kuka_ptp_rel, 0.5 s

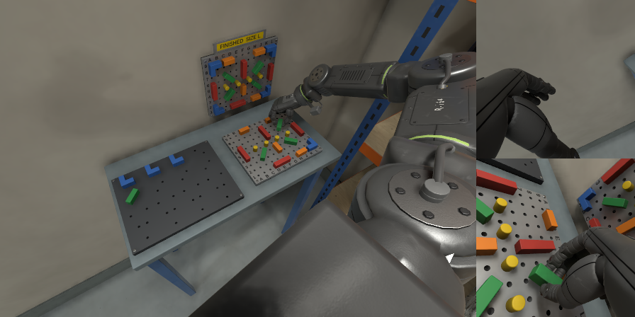R joints 77 80 -108 73 140 -40 -75, 464 -510 931, 0 0 -100, 80 60 0, 10, tips 13 27 104, 20 50 106, 5 50 105, -8 35 47, -19 35 42. L joints 143 61 -128 129 81 -67 67, 460 219 1209, 0 0 -100, -100 0 0, 81, tips 13 10 103, 18 -89 104, 3 -90 105, -11 -90 102, -24 -88 86. Torso joints 819. Base. Head -38 53. Camera 111 -48 1481, 47 -37 -80, -62 -78 0

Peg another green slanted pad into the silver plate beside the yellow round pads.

R: PTP_REL {A1 -0.59, A2 -0.23, A3 0.15, A4 -0.27, A5 0.54, A6 0.25, A7 -0.55}
R: GRIP(0.0)
R: SET_thumb({thumb_x -1.1, thumb_y 0.5, thumb_z 0.5})
R: SET_ring({ring_x 0.1, ring_y 1.3, ring_z -0.2})
